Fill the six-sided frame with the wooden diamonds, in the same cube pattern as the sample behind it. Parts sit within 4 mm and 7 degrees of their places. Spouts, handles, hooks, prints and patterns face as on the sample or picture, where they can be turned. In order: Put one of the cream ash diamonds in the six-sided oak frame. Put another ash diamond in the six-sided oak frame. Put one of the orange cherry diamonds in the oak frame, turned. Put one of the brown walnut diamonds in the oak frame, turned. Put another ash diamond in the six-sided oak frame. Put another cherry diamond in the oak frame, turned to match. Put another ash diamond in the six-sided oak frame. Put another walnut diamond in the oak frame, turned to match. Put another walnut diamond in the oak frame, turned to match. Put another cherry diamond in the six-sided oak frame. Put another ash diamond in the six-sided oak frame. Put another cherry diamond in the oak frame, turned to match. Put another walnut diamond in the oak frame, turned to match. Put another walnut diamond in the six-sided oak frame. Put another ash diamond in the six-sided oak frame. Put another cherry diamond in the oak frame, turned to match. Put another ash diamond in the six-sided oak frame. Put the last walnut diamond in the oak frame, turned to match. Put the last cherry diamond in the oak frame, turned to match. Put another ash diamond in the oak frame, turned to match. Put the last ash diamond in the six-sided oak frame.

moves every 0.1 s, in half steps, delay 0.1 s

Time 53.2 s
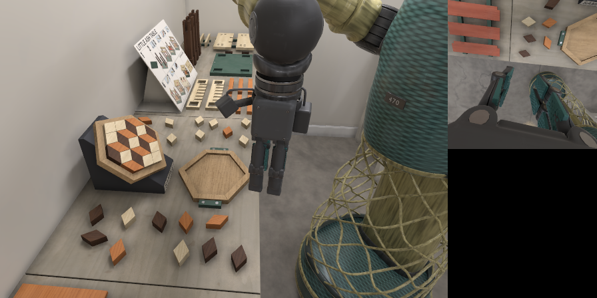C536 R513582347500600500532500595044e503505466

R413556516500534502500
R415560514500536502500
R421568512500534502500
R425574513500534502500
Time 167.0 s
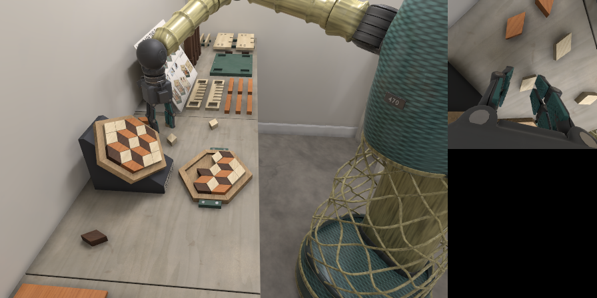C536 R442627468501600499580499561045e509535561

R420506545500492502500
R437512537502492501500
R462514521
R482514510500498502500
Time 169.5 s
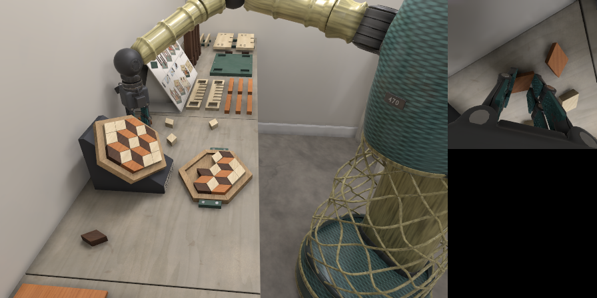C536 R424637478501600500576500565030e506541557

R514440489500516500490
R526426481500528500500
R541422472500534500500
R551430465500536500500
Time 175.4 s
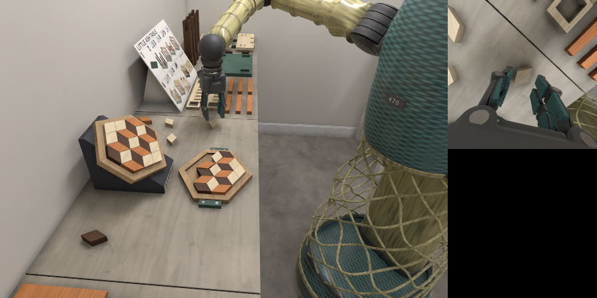C536 R489630491501600499594500533045e540546597

R500498500
hold
R500500500
R500510500
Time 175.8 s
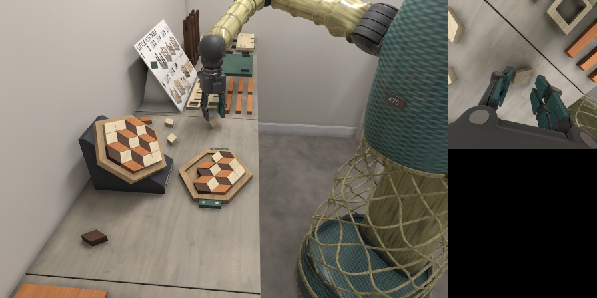C536 R489630491500600500594500533045e540546597

R500520500
R501526498500498500500
R501528498
R502522500
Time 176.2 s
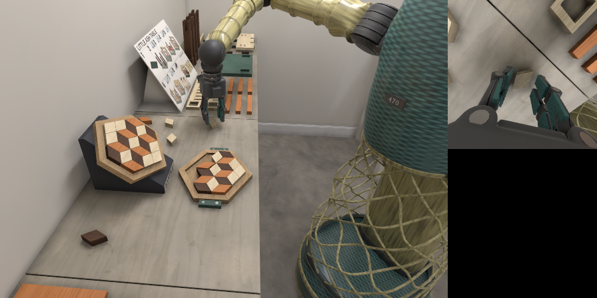C536 R489635491501600500594500534045e539546596

R500512500
hold
hold
R501500498500500500484
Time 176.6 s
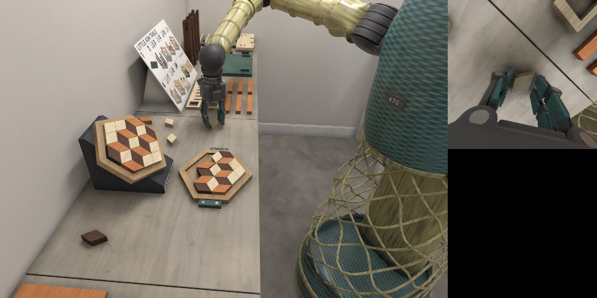C536 R489637491501600500594500534045e538546596

hold
hold
R500498500
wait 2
R501482496500500500490
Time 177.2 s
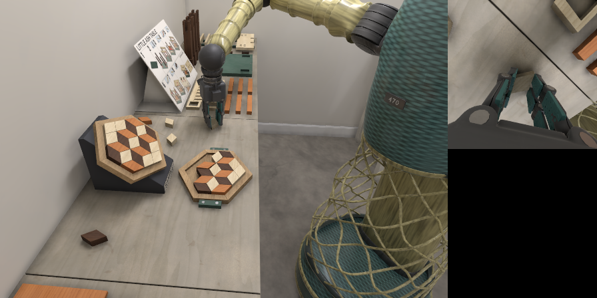C536 R489637491501600500594500534030e538546596

R500464490500500500490
R495446468500498502490
R492438447e466464467
R488448423502498500500e444452445
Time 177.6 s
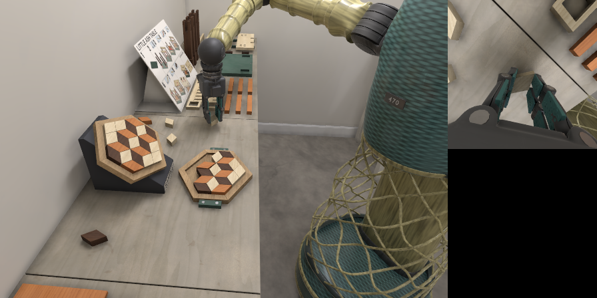C536 R488630488500600499594500535030e537543595

R487466409500496498500
R485486403
R485496401500498500500
R485498401498496500500
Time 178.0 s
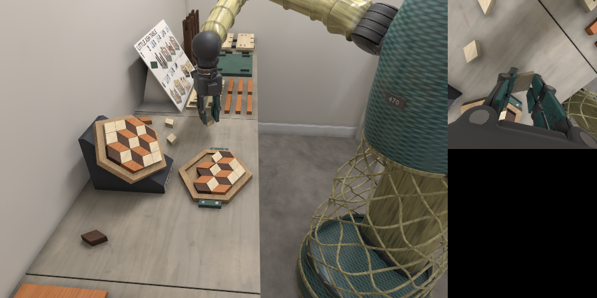C536 R486623470501600500593499537030e524532579

R485500399498496500500
R485500401
R485500399499498502500
R485500401499496502500e454488408
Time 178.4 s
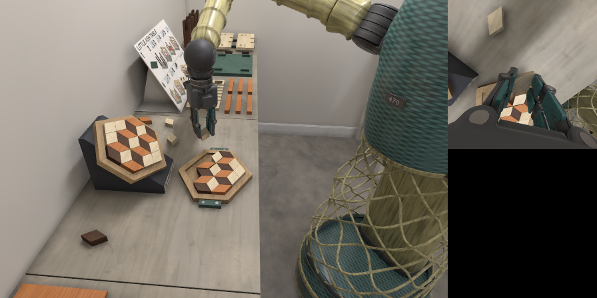C536 R483622449501600500592499539030e510525558

R485500401498496500500e458494407
R484502403498496500500e462496408
R484506405
R488518423500498500500
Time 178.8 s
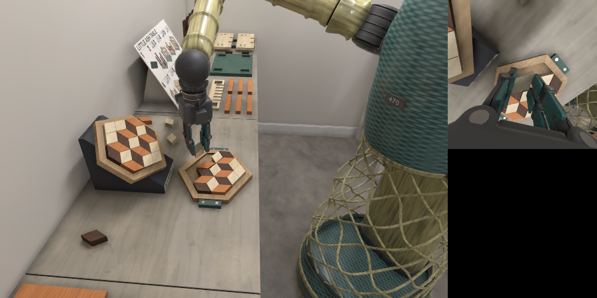C536 R480623427501600500591499541030e501522537

R491528443
R495530468498498500500
R497522488
R500512498
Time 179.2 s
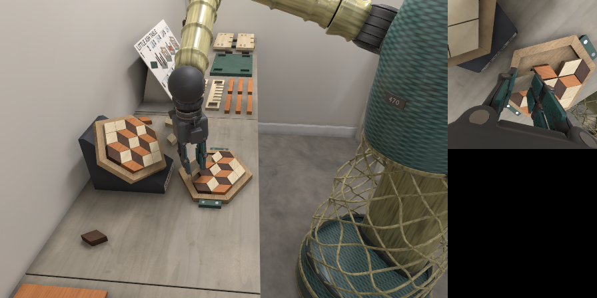C536 R478628414501600500591499543030e496524523

hold
R500500500
hold
hold
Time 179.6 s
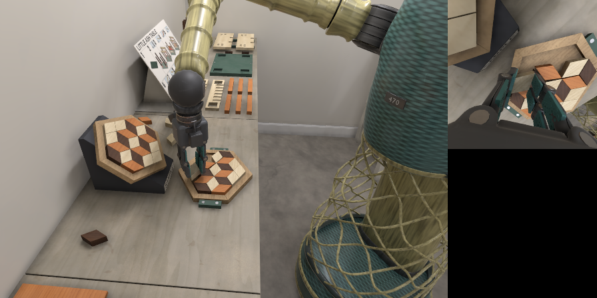C536 R478630413501600500590499543030e496525523

hold
hold
R500500502
hold
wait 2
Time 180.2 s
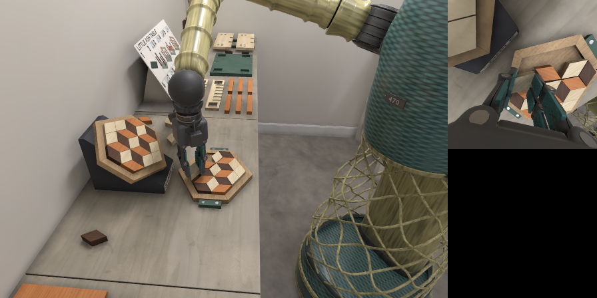C536 R478630414501600500590499543030e496525523

R501506498502500501500
R503512497
R505514497
R508508498
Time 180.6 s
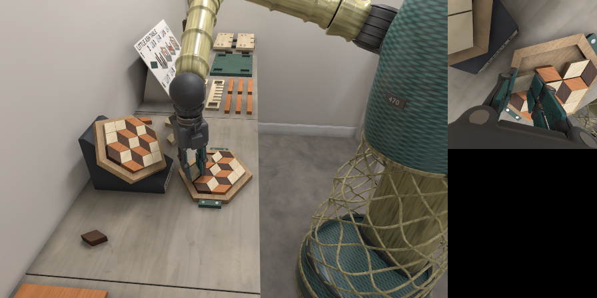C536 R478631413500600501590499543030e496525522

R506504501
R504504501
R502506500
R500506500500500500515
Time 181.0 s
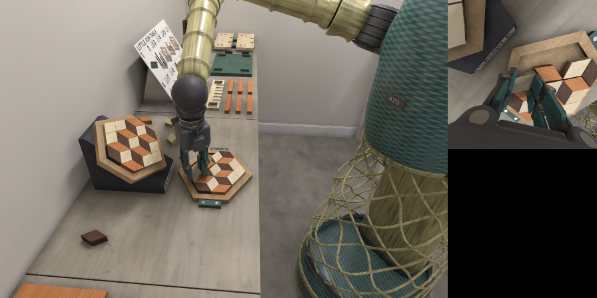C536 R479633413500600501590500543030e495525522

hold
hold
hold
hold
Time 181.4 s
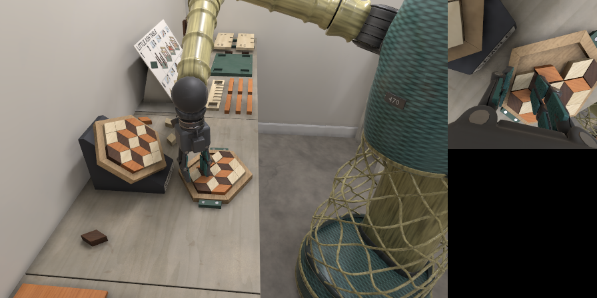C536 R479634414500600501590500543045e495526521

hold
R498484492500496502500
R492470481500494500500
R475464455500488500500
R459470430500482500500
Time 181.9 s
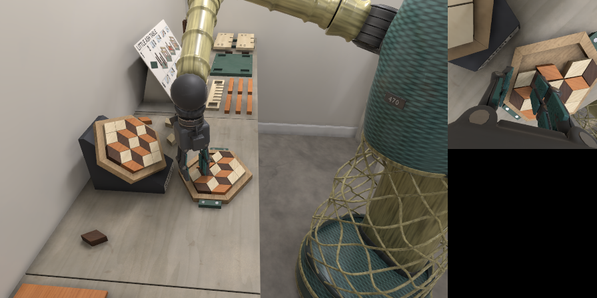C536 R477629411500600500589500546045e495524518

R449484415502480500500
R445496412500478500500
R439500414498478500500
R434500419498478500500
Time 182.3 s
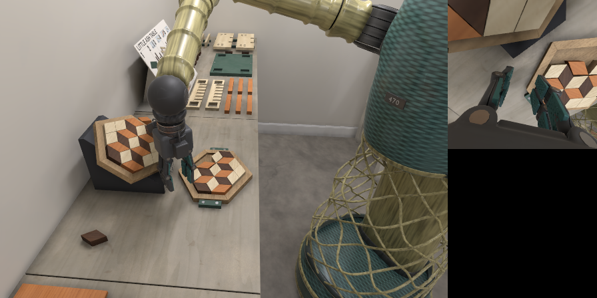C536 R468626395501600501582499557045e493526504

R431500424500478502500
R427500425500480502500
R420500430499480502500
R414502438499478502500
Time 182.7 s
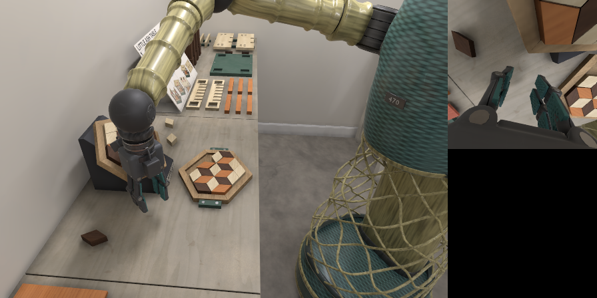C536 R453626378501600501572498570045e491532485

R410502447499478502500
R409504453499480502500
R420508463499482502500
R435514476500486502500
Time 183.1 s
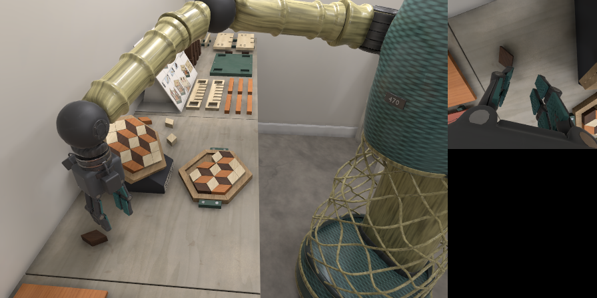C536 R434626365501600500560499580045e492542467

R458518487500490502500
R478518495499494502500
hold
R496502501
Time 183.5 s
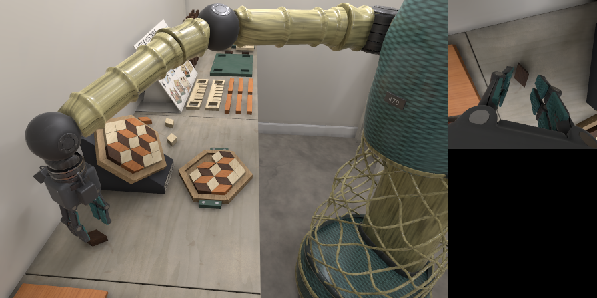C536 R424630361502600500553499585045e494549457

R500500500500500502500
hold
R500502500
R498510500
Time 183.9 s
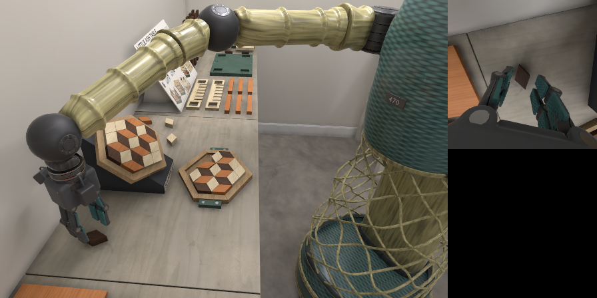C536 R424630361501600500553500585045e494549457

R500520500
R500528498
R500528498
R500520500
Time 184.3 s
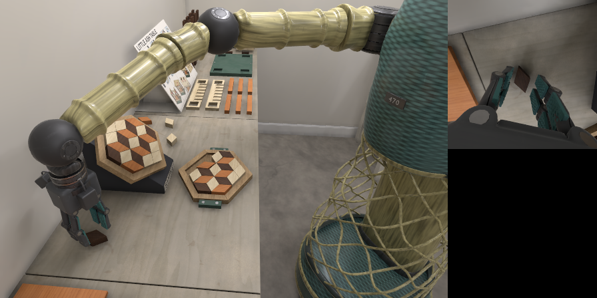C536 R424634361501600500553500585045e494551456

R500510500
R500504500
hold
R500500500500500500484
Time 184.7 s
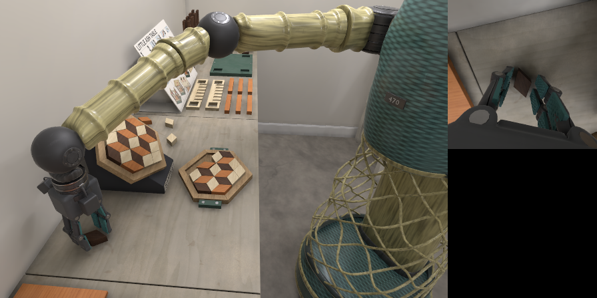C536 R424637361501600500553500585045e494553455

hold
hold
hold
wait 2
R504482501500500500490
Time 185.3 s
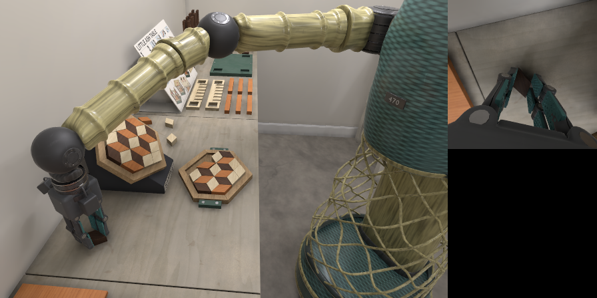C536 R424637361501600500553500585030e494553455

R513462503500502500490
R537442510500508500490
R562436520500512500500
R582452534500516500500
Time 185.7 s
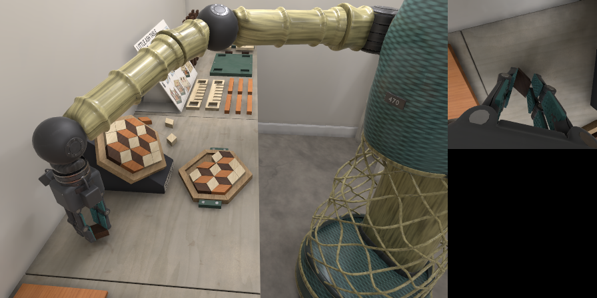C536 R427630362500600500555500584030e493547460

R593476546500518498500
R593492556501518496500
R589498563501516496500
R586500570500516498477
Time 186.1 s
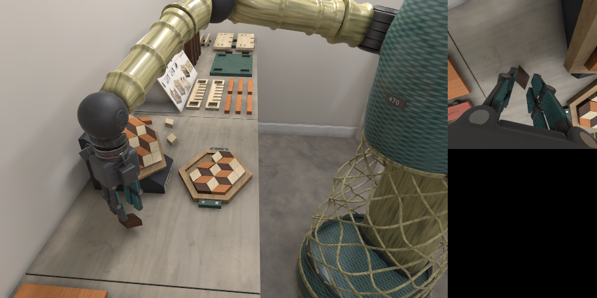C536 R446624372499600500565501576023e491535479

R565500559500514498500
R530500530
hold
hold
